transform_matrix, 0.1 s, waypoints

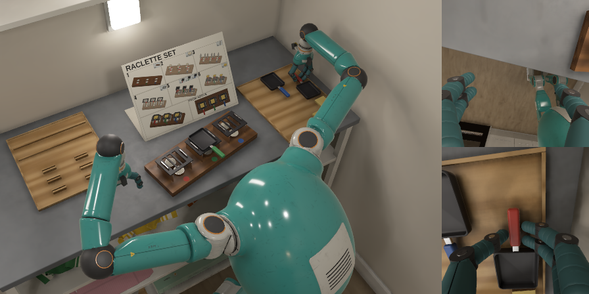R 407 -660 28, 1 0 -100, -30 -95 0, 18, tips 0 -18 145, 12 17 146, -12 17 146. L 391 311 167, -2 -1 -100, -8 -100 1, 115, tips 0 67 145, 12 -66 146, -12 -65 146. Base. Camera -373 777 1431, 41 -50 -76, -74 -67 4
right matrix: 0.953 -0.303 0.011 0.407 -0.303 -0.953 0.000 -0.660 0.011 -0.004 -1.000 0.028; gripper: 0.018; thumb: 0.000 -0.018 0.145; index: 0.012 0.017 0.146; middle: -0.012 0.017 0.146
left matrix: 0.996 -0.083 -0.018 0.391 -0.083 -0.996 -0.013 0.311 -0.016 0.014 -1.000 0.167; gripper: 0.115; thumb: 0.000 0.067 0.145; index: 0.012 -0.066 0.146; middle: -0.012 -0.065 0.146
base: 0.000 0.000 0.000

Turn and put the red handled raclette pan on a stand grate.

right matrix: 0.951 -0.308 0.004 0.407 -0.308 -0.951 -0.003 -0.660 0.005 0.002 -1.000 0.028; gripper: 0.012; thumb: 0.000 -0.015 0.145; index: 0.012 0.014 0.146; middle: -0.012 0.013 0.146
left matrix: 0.997 -0.081 -0.017 0.391 -0.082 -0.997 -0.017 0.310 -0.016 0.018 -1.000 0.167; gripper: 0.116; index: 0.012 -0.065 0.146
base: 0.000 0.000 0.001
